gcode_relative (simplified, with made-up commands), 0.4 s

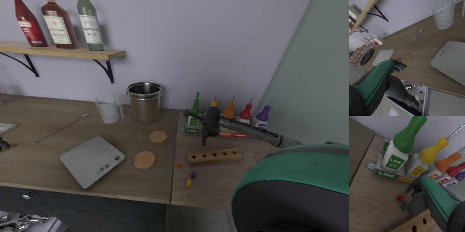R 383 -464 44, 0 -1 -100, 43 -90 1, 15, tips 15 25 124, 15 68 125, 6 43 74, -10 40 66, -22 39 60. L 572 207 154, 0 0 -100, -100 0 0, 96, tips 15 12 123, 21 -106 124, 4 -106 125, -13 -107 122, -28 -104 102. Base. Head -36 29. Camera 122 -53 473, 66 -51 -56, -58 -81 6

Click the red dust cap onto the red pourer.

T1 G91 G1 X0.1 Y-0.8 Z-5.7 A0.0 B0.0 C0.0 S15.7
